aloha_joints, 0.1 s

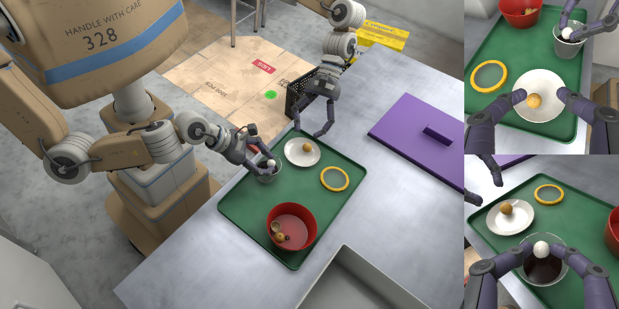R joints 35 1 -49 85 -25 -50 135, 495 79 69, 58 54 -61, 66 -75 -5, 20, tips 0 -19 146, 0 18 146. L joints 61 39 -53 61 -69 14 118, 512 225 80, 22 -70 -68, -96 -29 0, 37, tips 0 27 146, 0 -26 147. Torso joints 593. Base. Camera 713 -317 734, -38 43 -82, 75 67 1
[1.062, 0.685, -0.928, 1.060, -1.213, 0.237, 2.066, 0.29, 0.000, 0.027, 0.146, 0.000, -0.026, 0.147, 0.614, 0.018, -0.859, 1.477, -0.435, -0.876, 2.349, 0.16, 0.000, -0.019, 0.146, 0.000, 0.018, 0.146, 0.593, 0.000, 0.000, 0.000]

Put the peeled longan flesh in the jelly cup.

[1.061, 0.685, -0.928, 1.061, -1.213, 0.237, 2.067, 0.29, 0.000, 0.027, 0.146, 0.000, -0.026, 0.147, 0.614, 0.018, -0.859, 1.477, -0.435, -0.877, 2.349, 0.17, 0.000, -0.020, 0.146, 0.000, 0.019, 0.146, 0.593, 0.000, 0.000, 0.000]
